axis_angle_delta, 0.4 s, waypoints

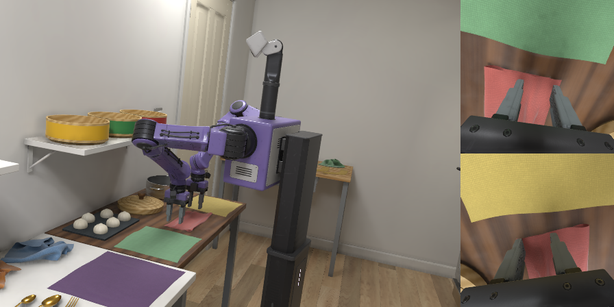R 406 -130 838, 0 0 -100, -99 -17 0, 42. L 369 90 835, 0 0 -100, 98 20 0, 44. Base. Camera -567 1549 1457, 43 -88 -18, -88 -45 11

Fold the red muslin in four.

right position: 0.4 -7.9 2.9; rotation: -0.27 0.96 0.11 0.1; gripper: 4.5
left position: -0.2 -3.3 1.6; rotation: 0.00 0.00 1.00 25.6
base: 0.0 0.0 0.0
